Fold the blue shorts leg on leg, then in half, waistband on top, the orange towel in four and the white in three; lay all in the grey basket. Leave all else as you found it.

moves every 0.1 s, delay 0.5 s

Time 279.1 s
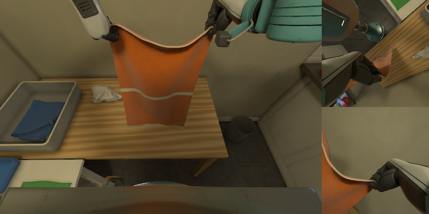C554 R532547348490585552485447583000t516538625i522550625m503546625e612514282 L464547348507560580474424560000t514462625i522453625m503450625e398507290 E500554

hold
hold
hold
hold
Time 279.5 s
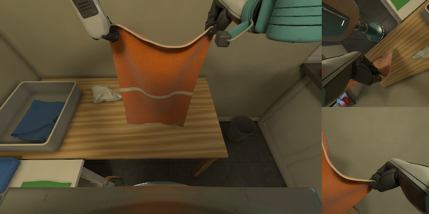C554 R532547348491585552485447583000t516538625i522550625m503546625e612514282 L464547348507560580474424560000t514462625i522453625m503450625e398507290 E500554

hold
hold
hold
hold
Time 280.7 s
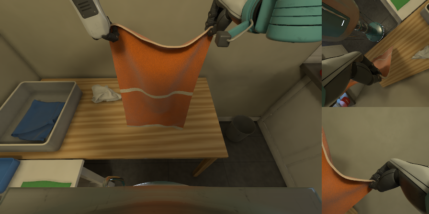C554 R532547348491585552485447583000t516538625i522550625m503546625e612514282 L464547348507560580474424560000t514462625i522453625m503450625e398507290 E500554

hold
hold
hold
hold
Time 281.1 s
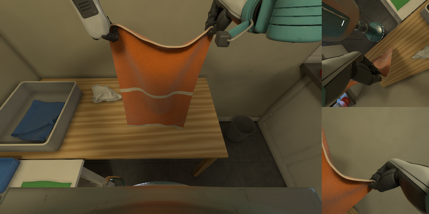C554 R532547348491585552485447583000t516538625i522550625m503546625e612514282 L464547348507560580474424560000t514462625i522453625m503450625e398507290 E500554

hold
hold
R501501499502500501500 L499501499502502501500
R502502498504499501500e503502497 L498502497504503502500
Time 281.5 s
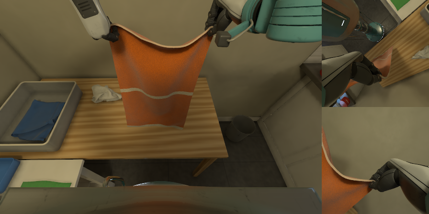C554 R532547348491585552485447583000t516538625i522550625m503546625e612514282 L464547348507560580474424560000t514462625i522453625m503450625e398507290 E500554

R503503496505499501500 L497502496505502502500
R503502495505499501500 L497502495505502502500
R504503495504499501500 L497503495504503502500
R504504495504499501500 L497504495504503502500
R504504495505499501500 L497504496505502502500
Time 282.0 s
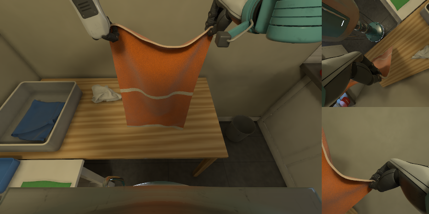C554 R533547348490584553485446583000t516538625i522550625m503546625e612514282 L464547348508559580475423559000t514462625i522453625m503450625e397507290 E500554

R504503495505499501500 L497503495505502502500
R503503496504499501500 L498502496505503502500
R502502497504499501500 L498502497504502501500
L499501498502501501500
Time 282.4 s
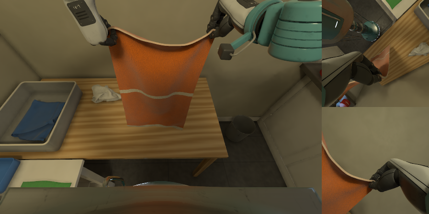C554 R534548346488580559485440579000t516538625i522550625m503546625e614516280 L463548346509554584480419555000t514462625i522453625m503450625e395507288 E500554

R500500499501500500500
L500500500
hold
hold
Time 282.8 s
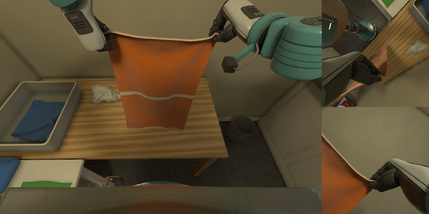C554 R535549345486576564485435574000t516538625i522550625m503546625e617520278 L462549344511548587484414549000t514462625i522453625m503450625e392508287 E500554

hold
hold
hold
hold
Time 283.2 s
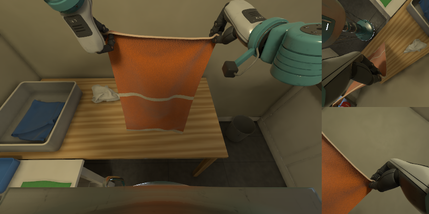C554 R535549344486574565485433573000t516538625i522550625m503546625e618521278 L462549344511546588485413548000t514462625i522453625m503450625e392508286 E500554

B501493500
B502481500
B502468499
B503457499
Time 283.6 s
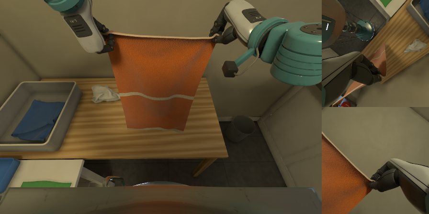C554 R535549344486574565485433573000t516538625i522550625m503546625e618521278 L462549344511547588485413548000t514462625i522453625m503450625e392508286 E500554

B504448499
B505442499
B505439499
B505439499
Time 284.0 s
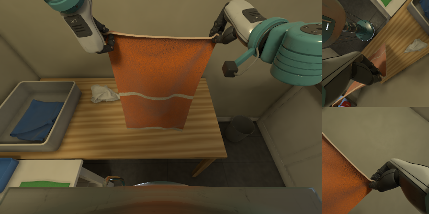C554 R536549344486574565484433573000t516538625i522550625m503546625e619521278 L462550344512546588485413548000t514462625i522453625m503450625e394508287 E500554

B504442499
B504447499
B504455499
B503466499
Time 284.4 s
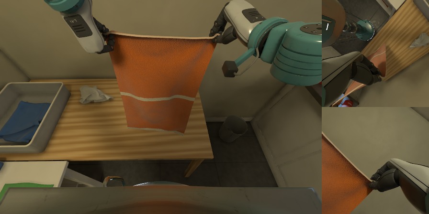C554 R535549344486574565485433573000t516538625i522550625m503546625e618521278 L462549344511547588485413548000t514462625i522453625m503450625e392508286 E500554

B502479499
B501491500
hold
hold
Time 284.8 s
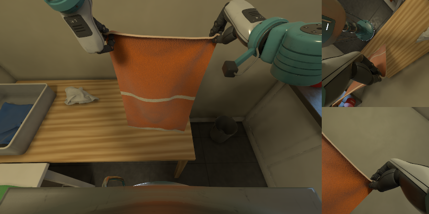C554 R535549344485574565485433573000t516538625i522550625m503546625e617521278 L462549344511547588485413548000t514462625i522453625m503450625e391508286 E500554

hold
hold
hold
hold
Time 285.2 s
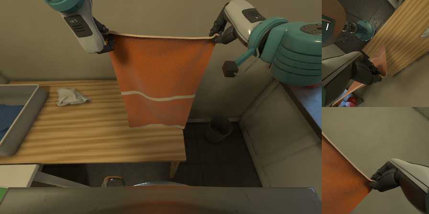C554 R535550344485574565485433573000t516538625i522550625m503546625e617521278 L462549344511547588486413548000t514462625i522453625m503450625e391508286 E500554

hold
hold
hold
hold
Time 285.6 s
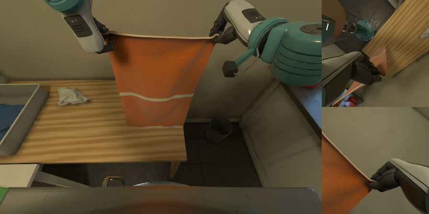C554 R535549344486574565485433573000t516538625i522550625m503546625e618521278 L462549344511547588485413548000t514462625i522453625m503450625e392508286 E500554

hold
hold
hold
hold
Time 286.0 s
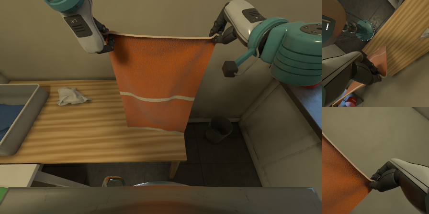C554 R535549344486574565485433573000t516538625i522550625m503546625e618521278 L462549344511547588485413548000t514462625i522453625m503450625e392508286 E500554

hold
hold
hold
hold
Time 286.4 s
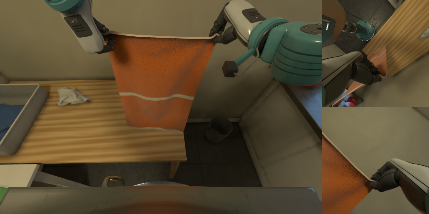C554 R535549344486574565485433573000t516538625i522550625m503546625e618521278 L462549344511547588485413548000t514462625i522453625m503450625e392508286 E500554

hold
hold
hold
hold
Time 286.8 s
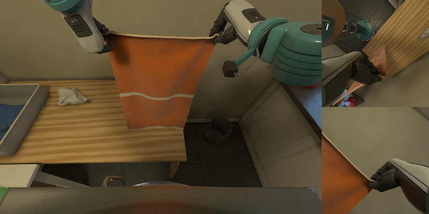C554 R535549344486574565485433573000t516538625i522550625m503546625e617521278 L462549344511547588485413548000t514462625i522453625m503450625e392508286 E500554

hold
hold
hold
hold
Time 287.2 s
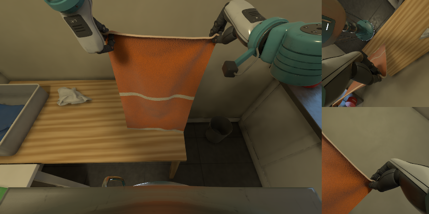C554 R535549344486574565485433573000t516538625i522550625m503546625e618521278 L462549344511547588485413548000t514462625i522453625m503450625e392508286 E500554

hold
hold
hold
hold
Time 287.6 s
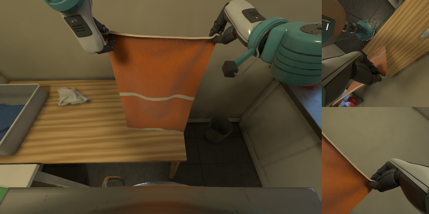C554 R535549344486574565485433573000t516538625i522550625m503546625e618521278 L462549344511547588485413548000t514462625i522453625m503450625e392508286 E500554

hold
hold
hold
hold
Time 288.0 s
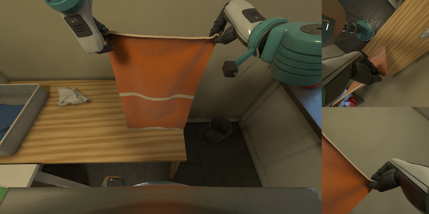C554 R535549344486574565485433573000t516538625i522550625m503546625e618521278 L462549344511547588485413548000t514462625i522453625m503450625e392508286 E500554

hold
hold
hold
hold
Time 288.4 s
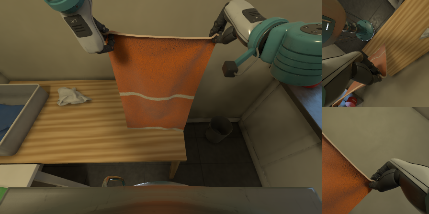C554 R535549344486574565485433573000t516538625i522550625m503546625e618521278 L462549344511547588485413548000t514462625i522453625m503450625e392508286 E500554

hold
hold
hold
hold
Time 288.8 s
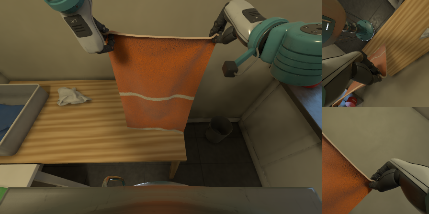C554 R535549344486574565485433573000t516538625i522550625m503546625e618521278 L462549344511547588485413548000t514462625i522453625m503450625e392508286 E500554

hold
hold
hold
hold
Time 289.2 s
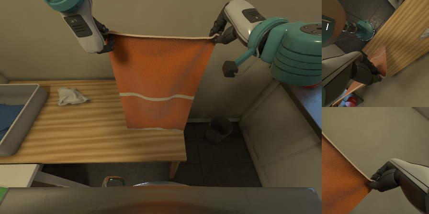C554 R535549344486574565485433573000t516538625i522550625m503546625e618521278 L462549344511547588485413548000t514462625i522453625m503450625e392508286 E500554

hold
hold
hold
hold
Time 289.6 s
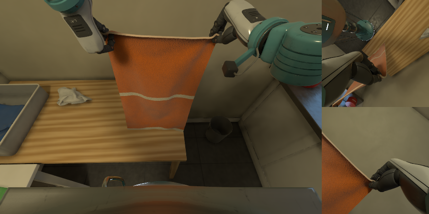C554 R535549344486574565485433573000t516538625i522550625m503546625e618521278 L462549344511547588485413548000t514462625i522453625m503450625e392508286 E500554

hold
hold
hold
hold
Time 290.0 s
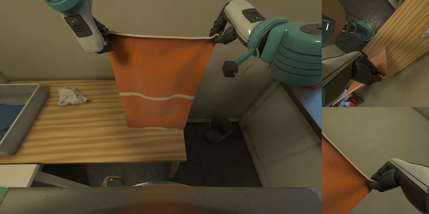C554 R535549344486574565485433573000t516538625i522550625m503546625e618521278 L462549344511547588485413548000t514462625i522453625m503450625e392508286 E500554

R500499500e500501499 L500499500e500502500
Re500503499 Le501504499
Re500505498 Le501505499
Re500505498 Le501506499
Re500506497 Le501508499
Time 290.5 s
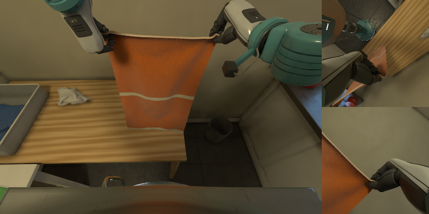C554 R535549344486574565485433573000t516538625i522550625m503546625e618521278 L462549344511547588485413548000t514462625i522453625m503450625e392508286 E500554

Re500507497 Le502509499
Re500508497 L500499500e502510498
Re500509497 Le502511498
Re500511497 Le503512499
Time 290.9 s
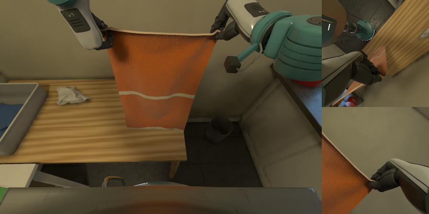C554 R535546344486574565485433573000t516538625i522550625m503546625e618519278 L462547344511547588485413548000t514462625i522453625m503450625e392507286 E500554

Re500511497 Le503512499
R500499500e500511497 Le503512499
Re499511497 Le503512499
Re499511497 Le504513499
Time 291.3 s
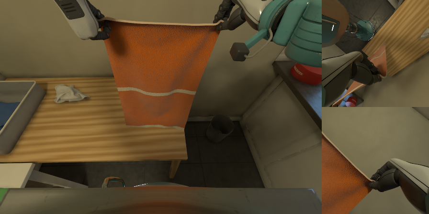C554 R535540343486574565485433573000t516538625i522550625m503546625e618515276 L462540343511547588485413548000t514462625i522453625m503450625e393504285 E500554

Re499512497 Le504514500
Re499513498 Le504514500
Re499513498 Le505513500
Re499513498 Le505513500
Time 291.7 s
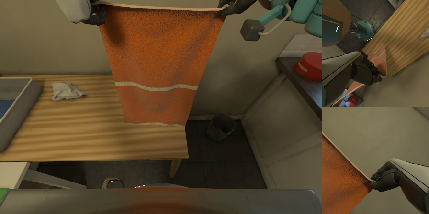C554 R535531343486574565485433573000t516538625i522550625m503546625e618512274 L462531342511547588485413548000t514462625i522453625m503450625e394500284 E500554

Re498513499 Le505513500
Re498513499 Le505513500
Re498513499 Le506513500
Re498514499 L500500500e506514501
